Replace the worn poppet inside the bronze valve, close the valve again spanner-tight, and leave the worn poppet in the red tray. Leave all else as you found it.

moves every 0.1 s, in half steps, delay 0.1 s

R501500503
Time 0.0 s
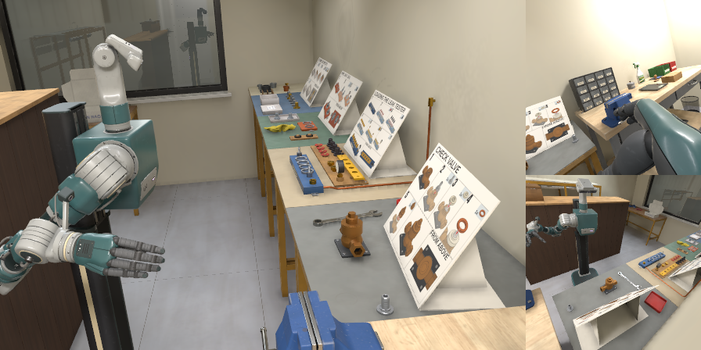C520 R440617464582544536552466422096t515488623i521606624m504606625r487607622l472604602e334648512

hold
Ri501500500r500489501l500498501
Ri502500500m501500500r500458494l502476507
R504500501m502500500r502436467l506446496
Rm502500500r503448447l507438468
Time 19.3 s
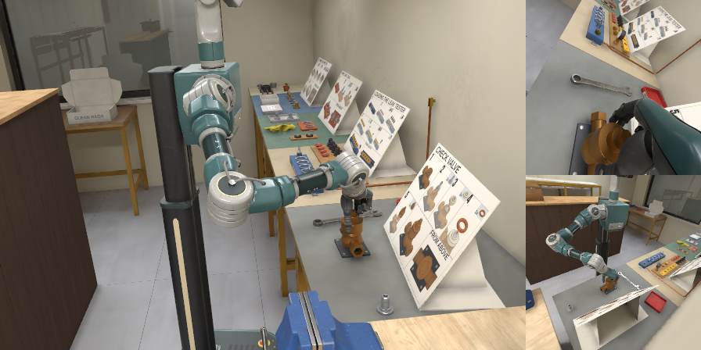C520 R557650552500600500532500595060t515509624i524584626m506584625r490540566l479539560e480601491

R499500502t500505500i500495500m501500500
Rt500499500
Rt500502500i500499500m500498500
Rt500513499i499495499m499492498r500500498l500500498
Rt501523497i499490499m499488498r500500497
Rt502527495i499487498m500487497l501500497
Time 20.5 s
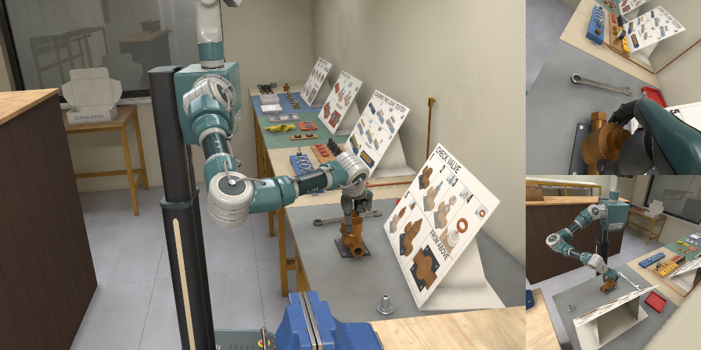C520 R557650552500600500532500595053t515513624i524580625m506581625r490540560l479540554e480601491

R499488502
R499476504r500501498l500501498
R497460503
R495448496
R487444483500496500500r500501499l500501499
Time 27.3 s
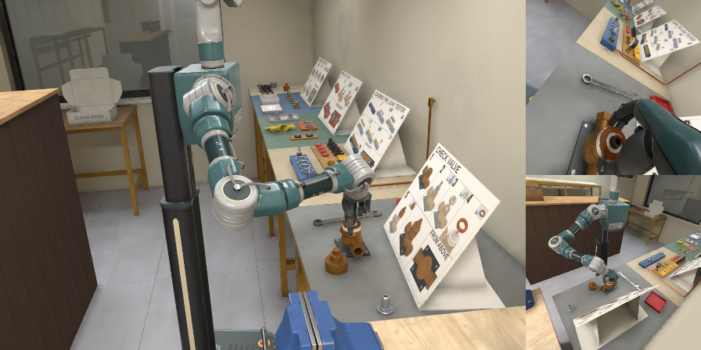C520 R557652552500600500517500598052t515513624i524580625m506580625r490540566l478539560e482604494

Rt500504500i500495500m500495500
Rt500499500i500495500m500500499
Ri500498500m500501500
Rt500505500m500498500
Rt500511499i499498500m500495500r500501498l501501498
Rt501514498i499496499m500493498r500500497
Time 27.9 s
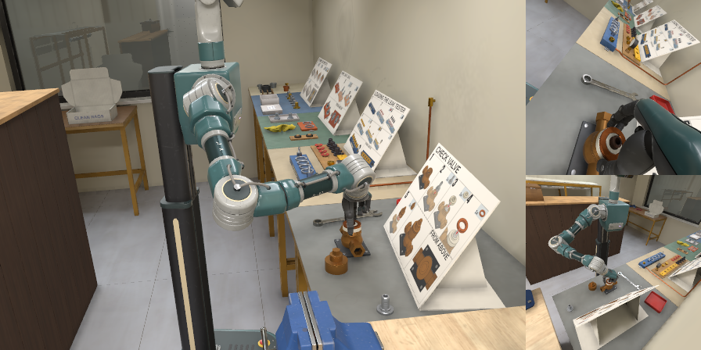C520 R557652552500600500517500598047t515514625i524574625m506578625r490540566l478539560e482604494

Ri499495499m500494498l501501497
Rt501512498i499493499m500492498r500500497
Rt500512498r500500497l501500498
Rl500500498
R499498502i500494499r500500497l500500498
R499490502
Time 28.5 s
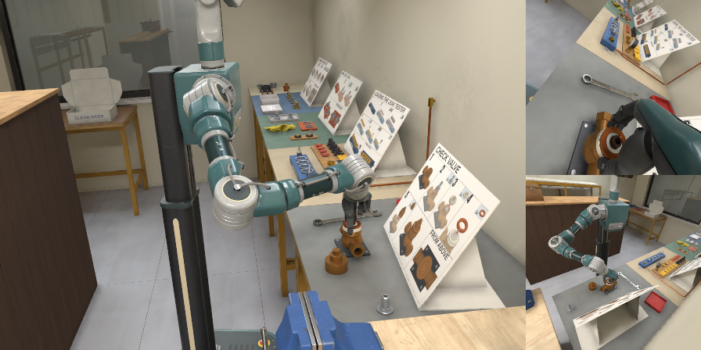C520 R557652552500600500517500598044t515516624i523574625m506576625r490540561l479540555e482604494

R499478502r500501497l500501498
R497462501
R494448504
R480450520500494500500r500501498l500501498
R458464540500490500500
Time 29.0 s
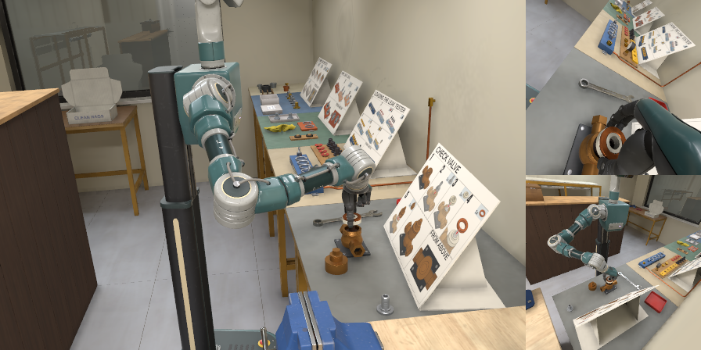C520 R557645552500600500517500598044t515516624i524574625m506576625r490541558l478541553e483602493

R437492556500486500500
R427518565500482500500r500501499
R431548562500484500500
R441570551500486500500e482522508
R462578535500490500500e484522509
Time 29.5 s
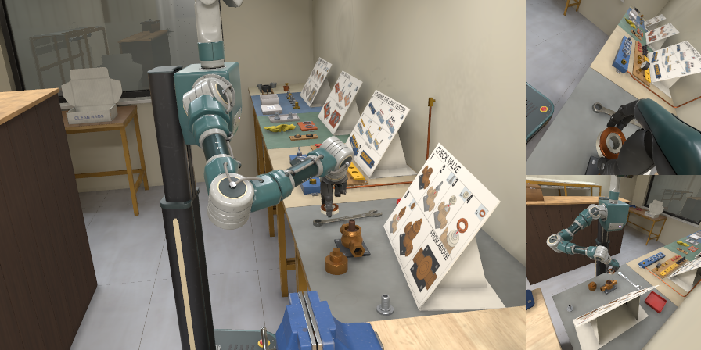C520 R542645566501600500504500600044t515516624i524574625m506576625r490542556l478542551e480603492

R481578518
R491568507
R495554502500500500500
R497534503
R499516502
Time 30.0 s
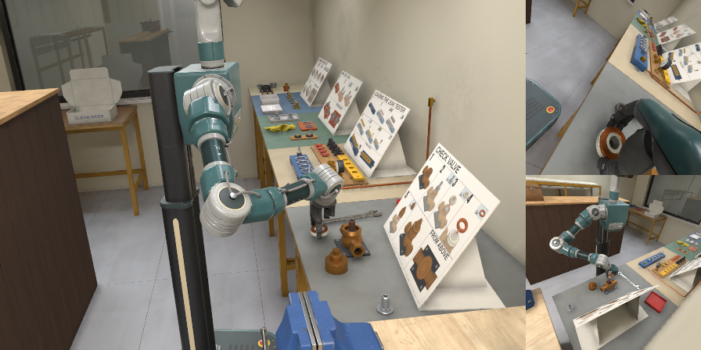C520 R536665570500600500500500600044t515516624i524574625m506576625r490542556l478542551e476609496

R499506502
hold
hold
R499498502
hold
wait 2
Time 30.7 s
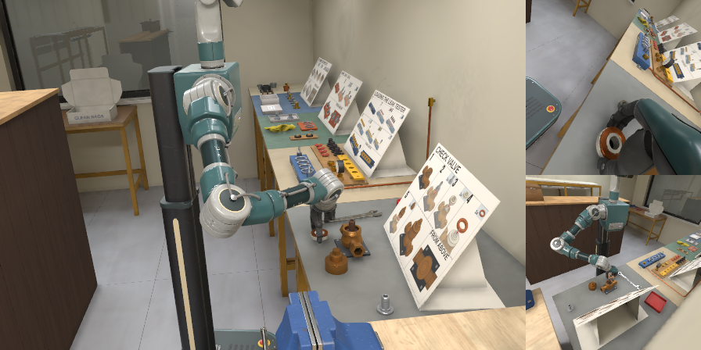C520 R536667571500600500500500600044t515516624i524573625m506576625r490542556l478542551e476610496

R497500501t500512499i499495499m500494499
Rt500505500i500498500m500497500
Rt500499500i500501500m500501500
hold
Rt500499500i500502500m500502500
Rt500498500i500502500m500502500
Rt500496500i500504500m500504500
Rt500494500i500508500m500507500r500500503l501498502
Rt500494500m500507500r500499504l501497503
Rt500498500m500506500r500498507l500498505
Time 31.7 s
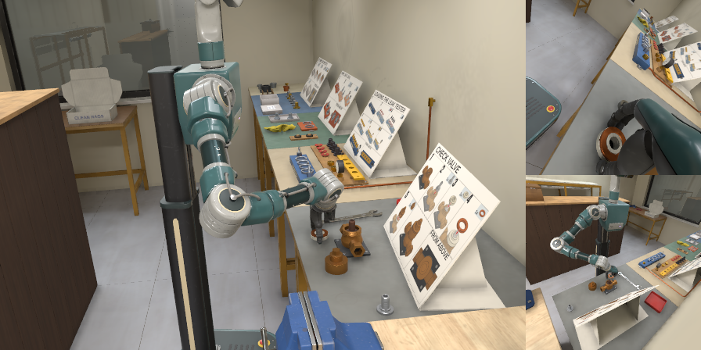C520 R536667570500600500500500600054t515511624i524579625m506580625r490542556l478541551e476610496

Rt500501500m500504500
Rr500500504l500500502
Rm500502500r500500504l501500504
R499492504t500505500i499498500m500498500r500500502l501500503
R499484504t500509500i499496500m500495500r500500499l500501500
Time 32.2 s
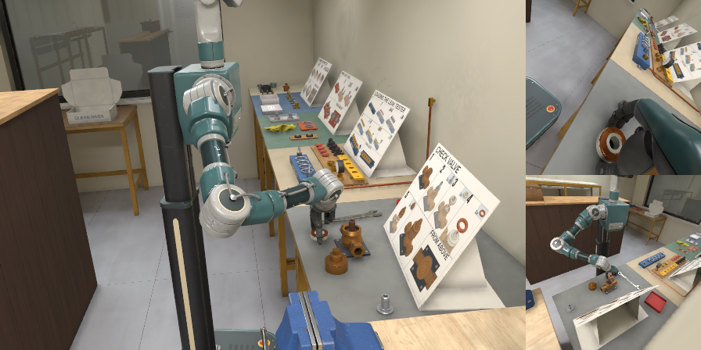C520 R536667570500600500500500600061t515509624i524583625m506586625r490541564l478539557e476610496

R499470502t500500499i500501500m500497500r500500499l500500499
R500454500t500497500i500502500r500500501l500500501
R508438495499500496500
R518430485499502491500
R532434471499504485500
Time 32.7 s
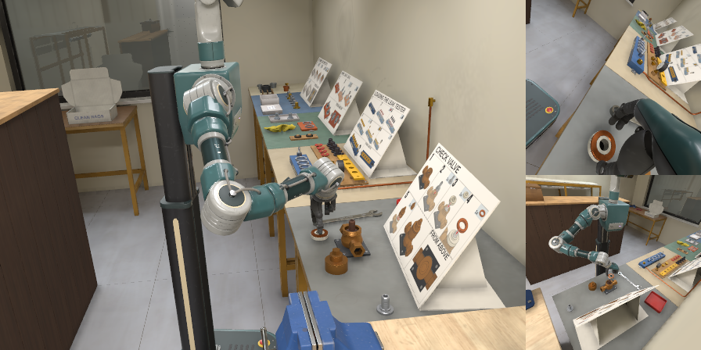C520 R537657570502600500500500600058t515510624i524583625m506583625r490540566l479539559e477607494

R545444459499506478500
R551456453500508477500
R552466451498508476500
R545474457497506478500
R538478467499504480500
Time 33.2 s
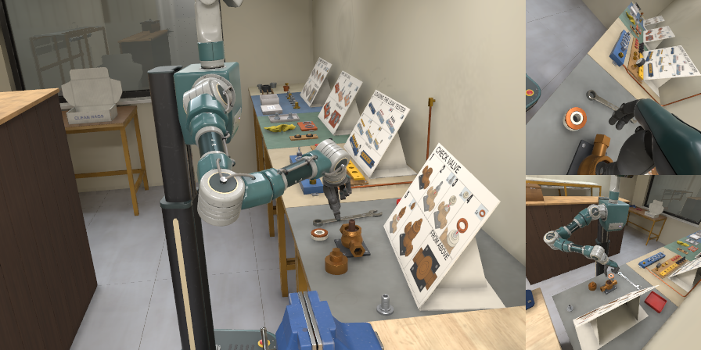C520 R550643558520598499506500600059t515510624i524583625m506583625r490541566l479539559e475598489

R525486477498502487500
R516490485499502491500
R508494495
hold
hold
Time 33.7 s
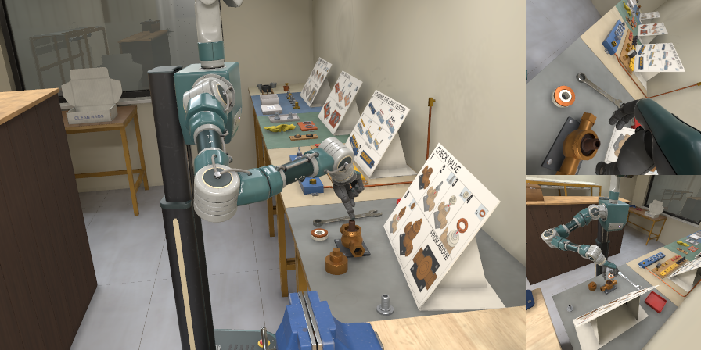C520 R557639552531595497508500600059t515510624i524583625m506583625r490541566l479539559e474595488

R499514502t500501500i500499500m500499500
R499528502t500507500i500493500m500493500
R497538501t500512500i500488500m500488500
R497542501t500512500i500488500m500488500
R499532502t500510500i500495500m500495500
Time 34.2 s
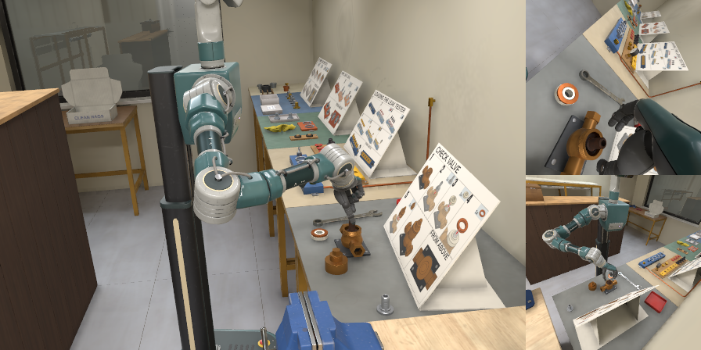C520 R557645552531595497508500600047t515515625i524577625m506577625r490541566l479539559e473597488

R499518502t500503500i500495500m500496500
Rt500503500i500497500
R497500503t500502499
Rt500502500
hold
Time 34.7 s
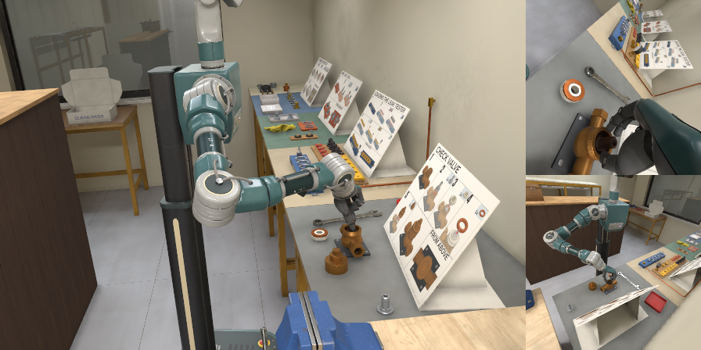C520 R557650552531595497508500600029t515525624i524568625m506569625r490541566l479539559e473599489

Rt500501500i500497500m500498500
Rt500505500i500495500m500495500
Ri500495500
Rt500504500i500495500m500495500
Rt500504500i500495500m500495500
Rt500504500i500495500m500495500
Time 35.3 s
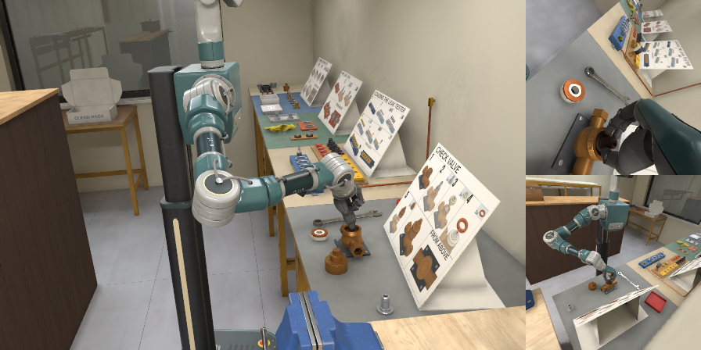C520 R557650552531595497508500600019t515530624i524563626m506564625r490541566l479539559e473599489

Rt500504500i500494500m500495500
Rt500499500i500494500m500499500
Rt500503499i500498499m500499499
Rt500508497i499498498m500497498r500500499l500500499
R499500502t501513496i499498498m500496498r500500497l501500497
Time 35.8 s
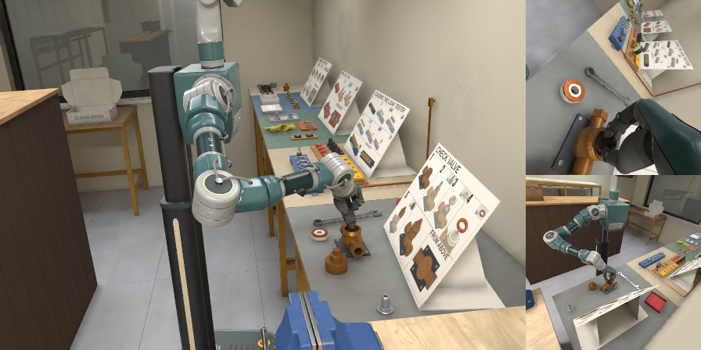C520 R557649552531595497508500600013t515531625i524557626m506560625r490541566l479539559e473599489

Rt501509498
Rr500500497
Ri499496499r500500497l500500498
Rl500500498
Rr500500497l500500498
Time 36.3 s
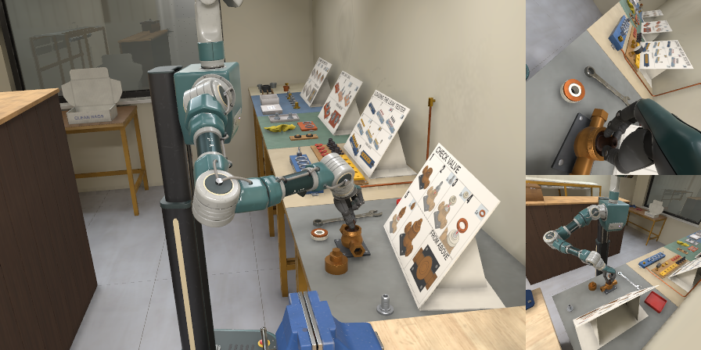C520 R557650552531595497508500600011t515533624i524558625m507560625r491540562l479539556e473599489

Rt501509498r499500497l501501498
Rm499495498l500501498
R499490502t501509497r500501497l500501498
R499478504i499495498r500501498l500501498
R499460504r500501498
R501446504r500501499l500501499
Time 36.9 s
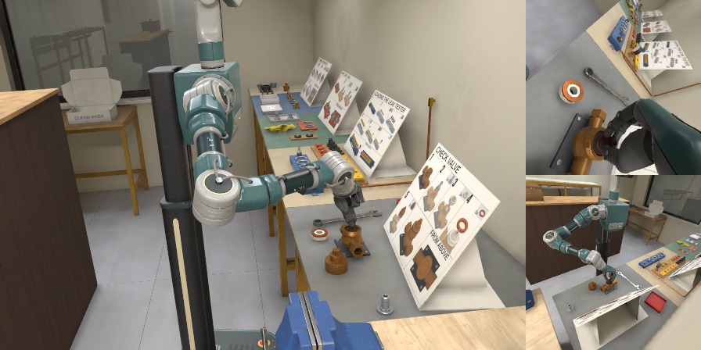C520 R557647552531595497508500600011t516533624i524558625m506560625r490541557l479541552e473598489

R510432512500504500500
R523426525500506500500
R544440544500510500500t500509498r499501499
R563460561500514500500
R574482572500518500500
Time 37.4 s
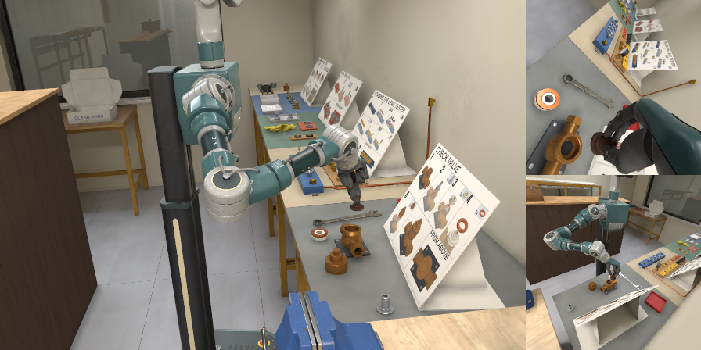C520 R563631557531595496513500599011t515533624i524558625m506560625r490542556l478542551e482598490

R575494574500518500500t500510497
R573498573500518500500t500511497m500495498
R574498572501518498500
R576500572501518498500
R576500572501518498500
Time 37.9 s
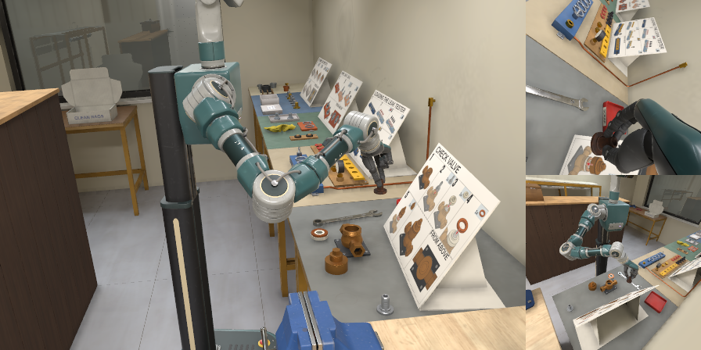C520 R584629576529595491529500596010t515533624i523557625m506560625r490542556l478542551e506607507

R576500572499518497500
R574500572499518497500
R574500572501518498500
R574502572500518500500
R574512572500518500500
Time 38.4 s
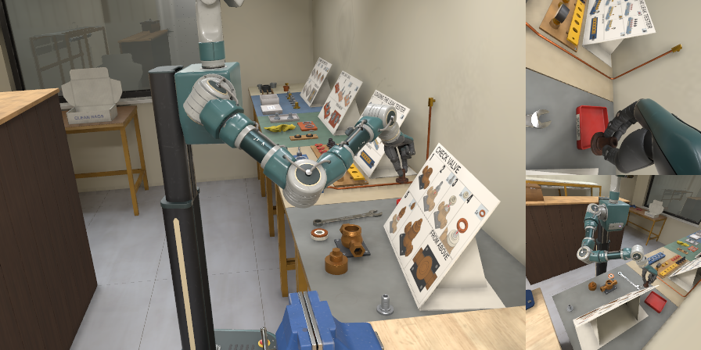C520 R605628595527595486545500589010t515534624i523557625m506560625r490542556l478542551e525608528

R571524568501516498500
R557546555499514497500
R539564538499510497500
R520566520
R506560506501502498500
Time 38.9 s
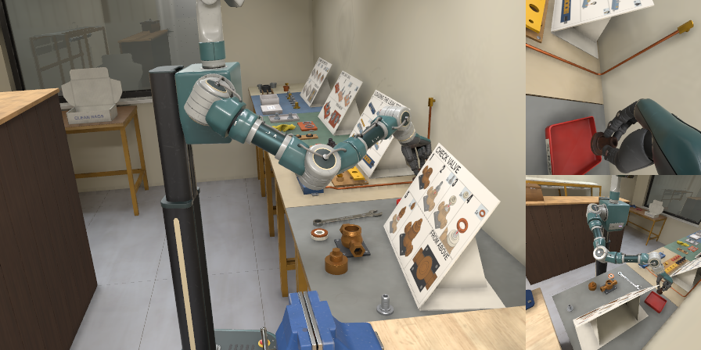C520 R622637610525595482556501583010t515534624i523557625m506560625r490542556l478542551e534606548

R498546499
R496530499
R497514501
hold
hold
